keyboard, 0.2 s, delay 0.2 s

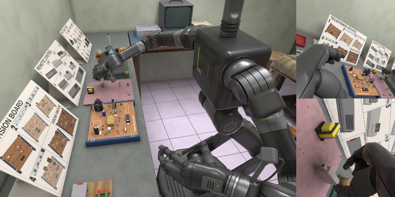R -311 625 1066, -9 79 61, -99 0 -15, 20, tips 15 23 125, 15 71 126, 6 44 74, -10 40 66, -21 39 60. L 90 404 324, -23 27 94, 97 7 22, 96, tips 15 12 123, 21 -106 124, 4 -106 125, -13 -107 122, -28 -104 102. Base. Camera 685, 0 60 80, 100 1 0

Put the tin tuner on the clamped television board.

R> d1 f11 w1 j1
